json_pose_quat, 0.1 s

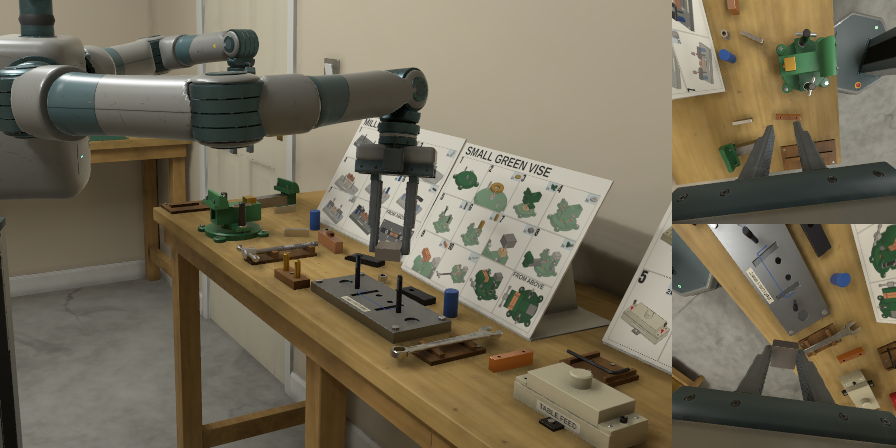R 659 -418 157, -10 -24 -97, 92 -38 0, 42. L 465 379 186, 0 -1 -100, -94 -33 0, 33. Base. Camera 343 -1667 535, 17 95 -26, 98 -17 2
{"right": {"position": [0.659, -0.418, 0.157], "rotation": [0.074, 0.824, 0.550, -0.109], "gripper": 0.042}, "left": {"position": [0.465, 0.379, 0.186], "rotation": [0.002, 0.817, -0.577, 0.002], "gripper": 0.033}, "base": [0.000, 0.000, 0.000]}

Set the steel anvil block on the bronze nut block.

{"right": {"position": [0.637, -0.345, 0.156], "rotation": [0.056, 0.889, 0.438, -0.120], "gripper": 0.032}}
